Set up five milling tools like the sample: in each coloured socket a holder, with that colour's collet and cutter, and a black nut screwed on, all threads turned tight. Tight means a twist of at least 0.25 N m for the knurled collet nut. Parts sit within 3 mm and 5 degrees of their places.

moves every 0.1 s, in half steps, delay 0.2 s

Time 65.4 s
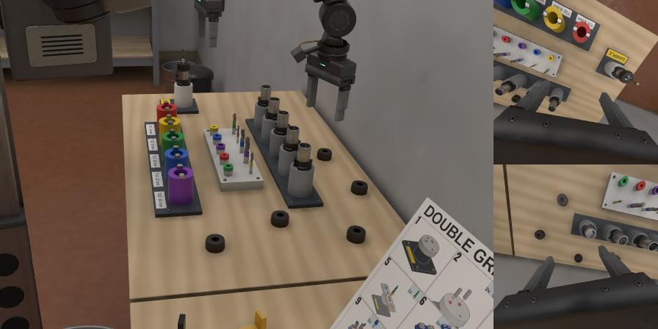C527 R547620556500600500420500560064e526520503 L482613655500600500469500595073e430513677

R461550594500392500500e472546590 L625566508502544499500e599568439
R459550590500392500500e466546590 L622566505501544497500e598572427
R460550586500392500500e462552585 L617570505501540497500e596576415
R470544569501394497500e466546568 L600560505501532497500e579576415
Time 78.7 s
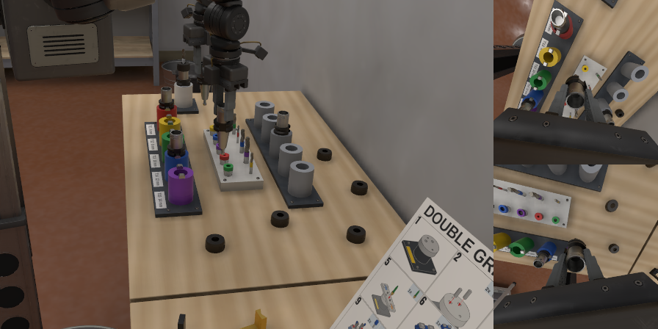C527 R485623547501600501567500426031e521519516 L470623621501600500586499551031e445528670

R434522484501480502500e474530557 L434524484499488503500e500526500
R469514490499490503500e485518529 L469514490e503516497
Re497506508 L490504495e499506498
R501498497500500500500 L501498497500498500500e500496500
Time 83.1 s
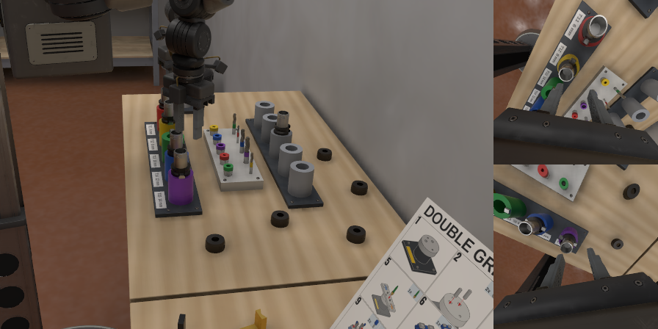C527 R479624536500600500580500440043e523523515 L469634615499600500585501553052e449537666

R595452434e517450348 L636492485499512498500
R590460438e509466353 L634494486501512497500
R573478451e503484388 L632500487501512497500
R554492462 L634504488502512499500
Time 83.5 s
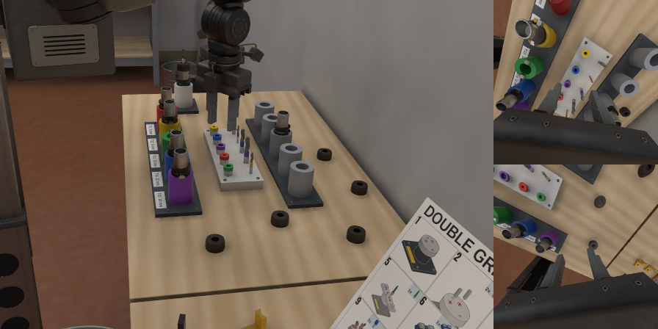C527 R496616524500600501580500440043e527512484 L494632612499600500589501546052e460535654

R531502480 L634510488500510500500
L628514488499510498500
L603518491501508497500
L571518495501506497500
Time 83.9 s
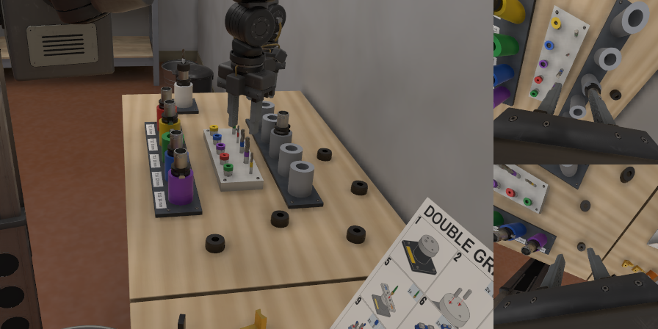C527 R503615519500600500580500440043e527512474 L521634609499600499592502539052e471538633

R496498501 L535514497
L513506501
hold
hold
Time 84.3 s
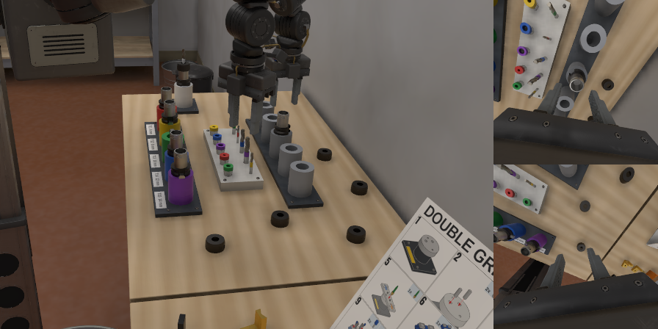C527 R503615519500600500580500440043e527512474 L530636608499600500593501537052e475543621

hold
hold
L499516498
L501534497
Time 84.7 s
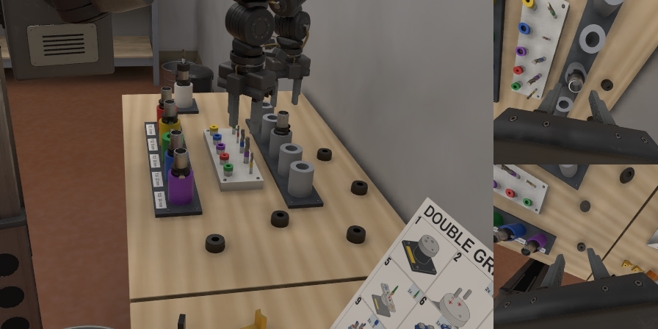C527 R503615519500600500580500440043e527512474 L530637608500600500593500537052e475543621

L501552497
L502554499
L500546500
L500530500502500499460
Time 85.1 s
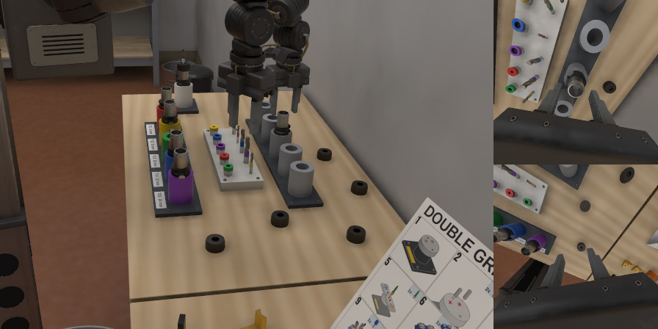C527 R503615519500600500580500440043e527512474 L531645608499600500593501537052e475550617

L500514500500500500460
L500506500500500500460
L498502501500500500468
hold
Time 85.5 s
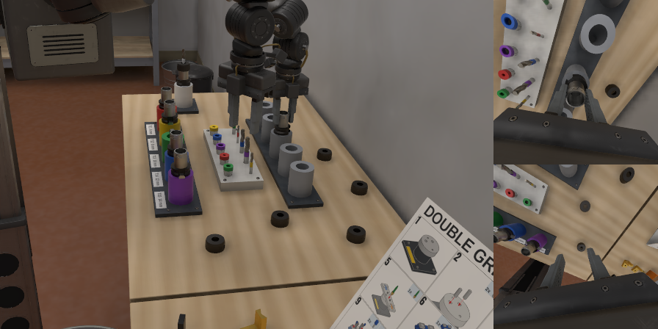C527 R503615519500600500580500440043e527512474 L531649608499600500593501537031e475553615

hold
hold
hold
L498474501
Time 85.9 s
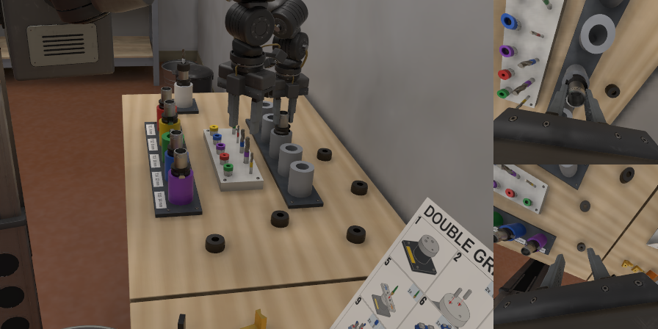C527 R503615519500600500580500440043e527512474 L531649608500600500593500537031e475553615

L498444501e502446527
L501404502499506498500
L496382500500514500500
L479386495500524500500
L455410489500532500500
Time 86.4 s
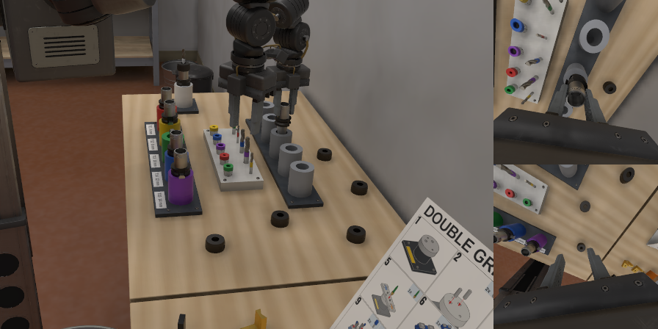C527 R503615519500600500580500440043e526512474 L531637608500600500594500534031e475539622

L423438482500540500500
L393460476500546500500
L374480473498548501500e463458572
L372490471498548501500
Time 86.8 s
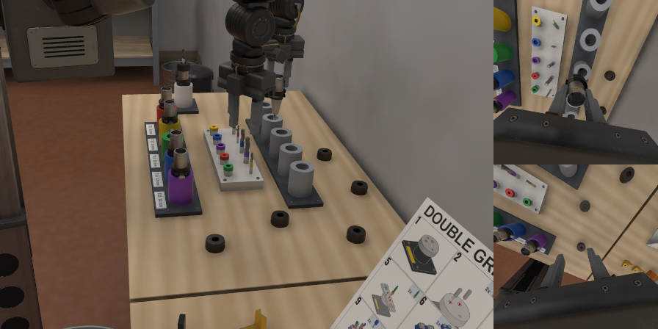C527 R503615519500600500580500440043e527512474 L520621605500600501599500511031e469526635

L371498470499548503500
L372506467501548502500
L375510468501548502500e488496519
L375514468501546502500e497502508
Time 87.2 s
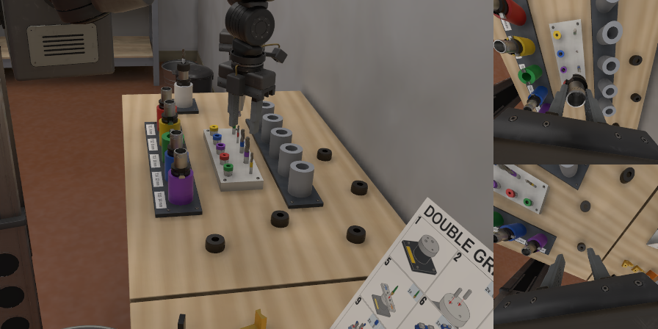C527 R503615519500600500580500440043e527512474 L494620600500600500597500478031e464522645

L375520470499544503500e503512501
L381524472499538503500e510522488
L406526478498530501500e514524480
L434524484500520500500e514528482
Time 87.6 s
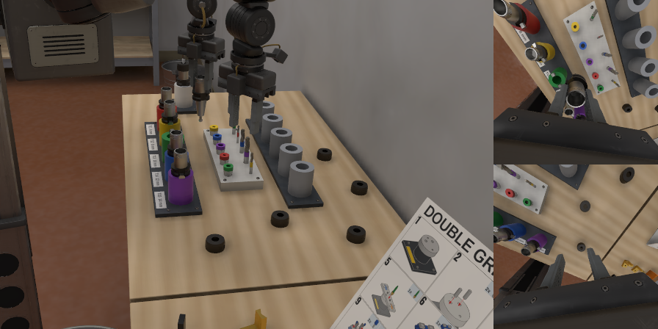C527 R503615519500600500580500440043e527512474 L469624594500600500586500449031e464524645

L467514493501510502500e508518488
Le504508494
hold
hold
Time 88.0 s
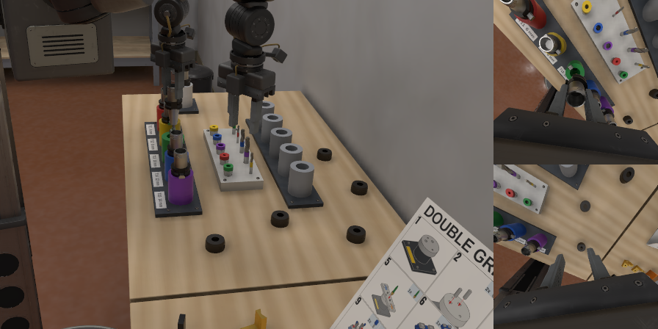C527 R503615519500600500580500440043e527512474 L457628592500600500579500438031e466528643

L499496498
L499508498
L499530498
L498554501
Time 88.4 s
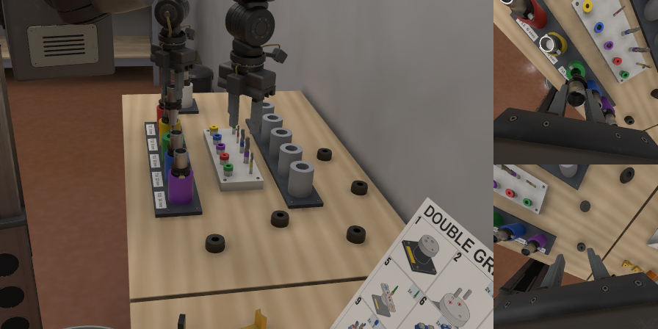C527 R503615519500600500580500440043e527512474 L457628592500600500579500438031e466529643

L499570503
L499570503
L498556501e499550498
L497540499e499536496
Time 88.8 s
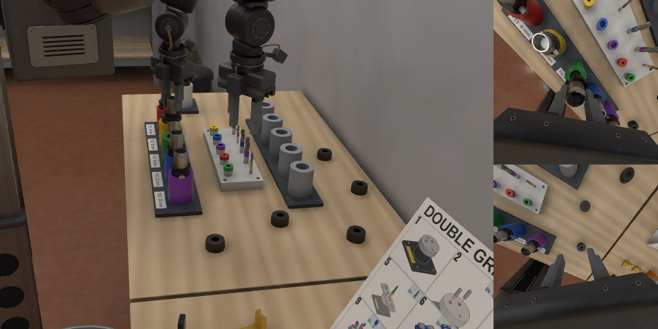C527 R503615519500600500580500440043e527512474 L457641592499600500579501438031e466542643

L499528498e499526496
L499516498e497518499
L500506500e500504500
hold
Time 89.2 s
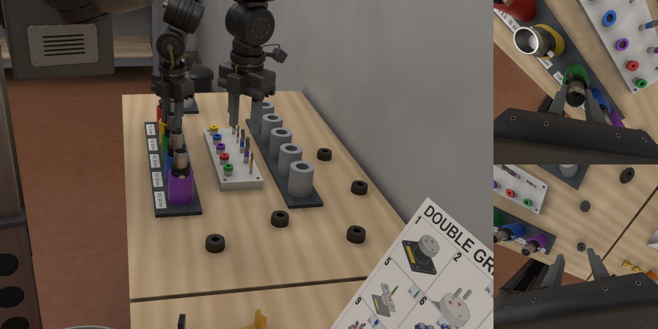C527 R503615519500600500580500440043e527512474 L457649592500600500579501439031e466548643

hold
hold
L500502500500502500512
hold
hold
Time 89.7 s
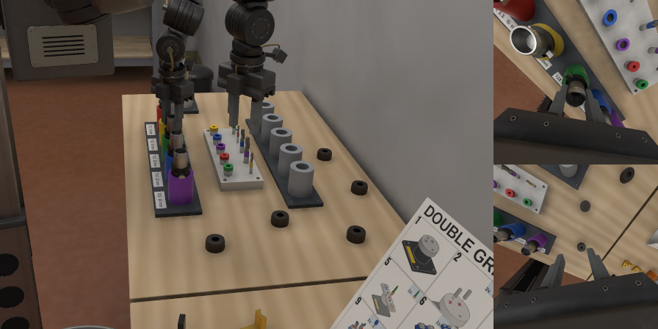C527 R503615519500600500580500440043e527512474 L457649592500600500579500438031e466548643

hold
hold
hold
hold
hold
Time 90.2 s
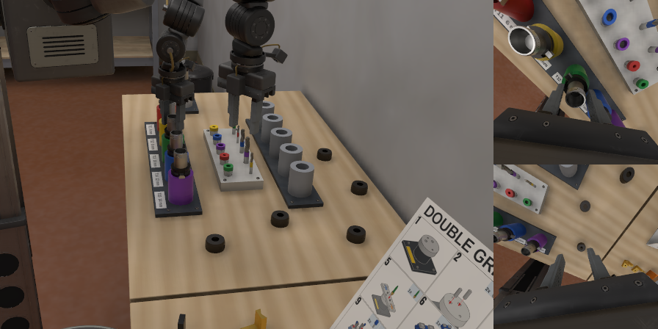C527 R503615519500600500580500440043e527512474 L457650592500600500578500438043e466548643

hold
hold
L498500501
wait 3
L500474500
L502448499
L510432498500508500500
L521440494500518500500
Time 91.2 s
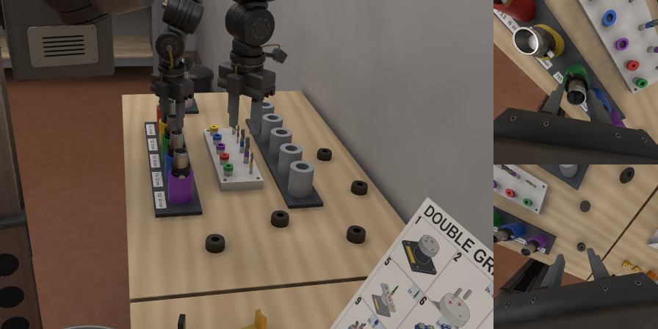C527 R503615519500600500580500440043e527512474 L457645592500600500578500438043e466544643

L550474490500530500500
L579512483501540502503e512498476
Re500498500 L597544480501550502500e517520466
Re500496500 L602562481500556500500e519534459
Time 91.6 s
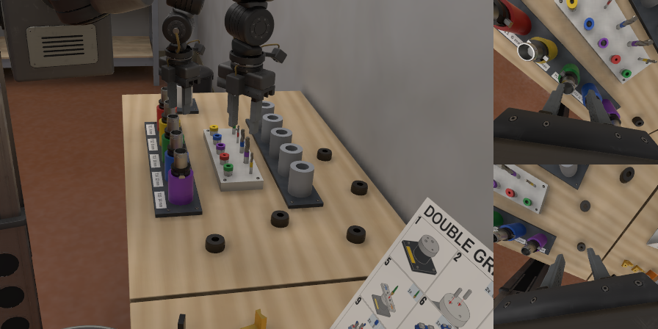C527 R503615519500600500580500440043e527512474 L466639590500600500565500424043e468537641

L597572480499554498500e518546457
L589574481499548498500e518548451
L568564487499536498500
L546550491499526498500
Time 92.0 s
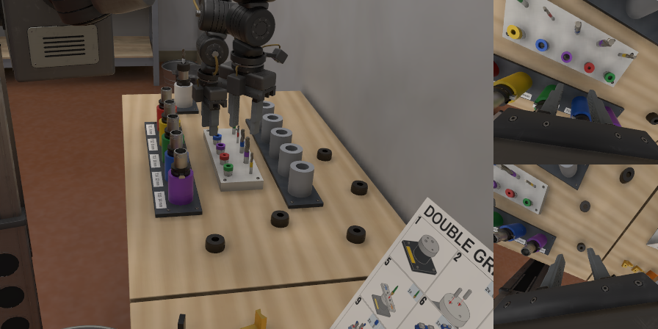C527 R503615519500600500580500440043e526512474 L486652586499600500533501406046e471545632

L522530496499514498500
hold
hold
hold
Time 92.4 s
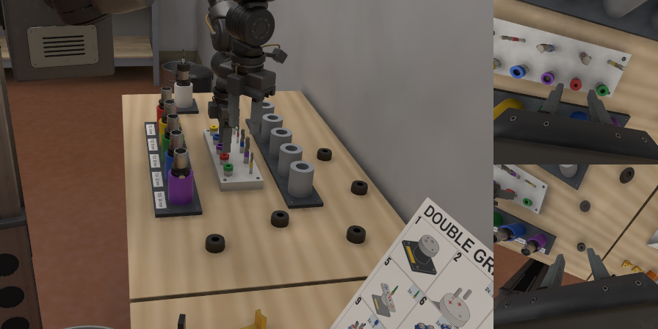C527 R503615519500600500580500440043e526512474 L492659584500600500521500402046e473550627

hold
L500518500e497520499
L500534500e494542500
L499538498e493544498
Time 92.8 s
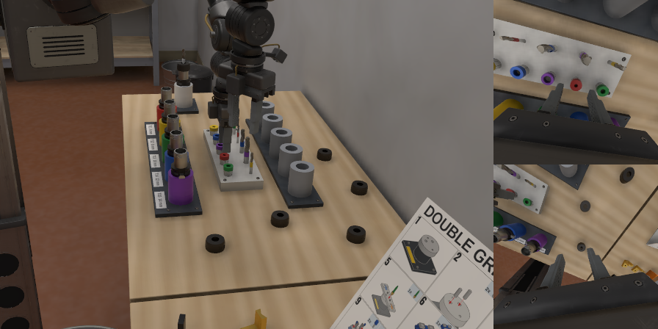C527 R503615519500600500580500440043e527512474 L492661584500600500522500402046e472551627

L500530500500500500460e495532498
L500516500500500500460
L498508501500500500460
L499502498500500500461
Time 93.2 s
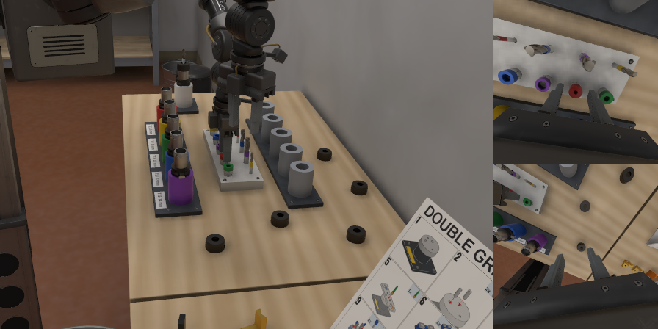C527 R503615519500600500580500440043e527512474 L492666584500600500522500402039e471558627

hold
hold
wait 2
L500474500
L497446503
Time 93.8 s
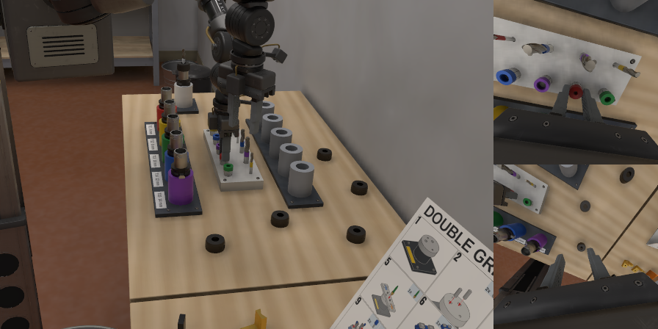C527 R503615519500600500580500440043e527512474 L492666584500600500522500402024e471558627

L486422518
L467416538
L449420564
L434432580500500500500
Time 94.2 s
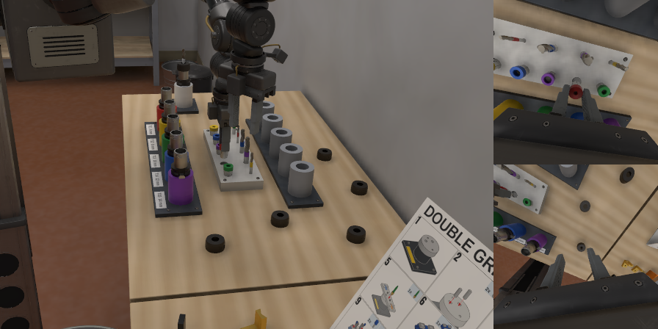C527 R503615519500600500580500440043e527512474 L490655586500600500522500402024e470548634

L425446590e450446594
L424452593
L422458594
L422464594
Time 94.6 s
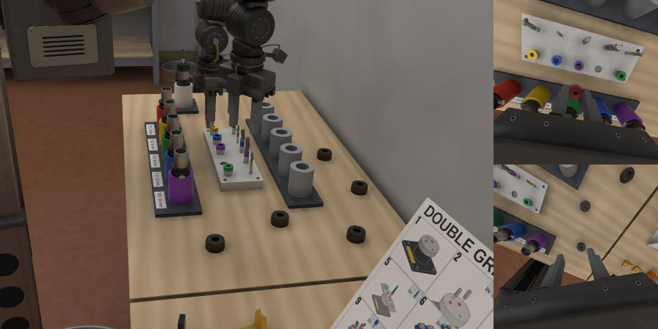C527 R503615519500600500580500440043e527512474 L477642603501600500522500402024e460537653

L419468597
L421472596e400470587
L420478594e388490583
L422484589e377506581
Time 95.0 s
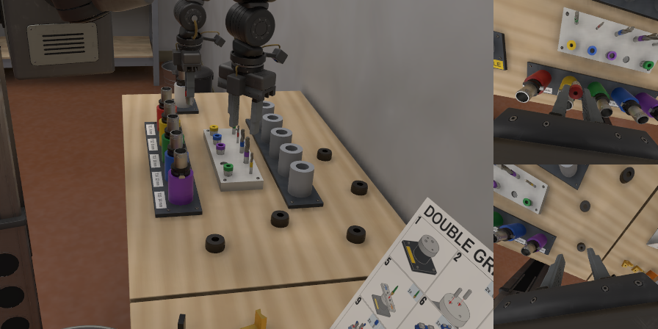C527 R503615519500600500580500440043e527512474 L462635622501600500522500402024e442531672

L438494573
L458502552
L478504527
hold
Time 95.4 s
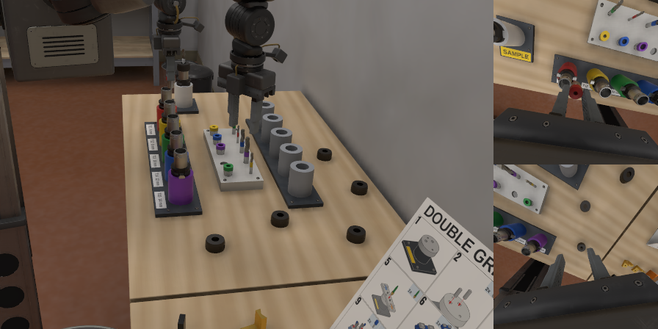C527 R503615520500600500580500440043e526512474 L448632639500600500522500402024e421532685

hold
hold
hold
L500520500
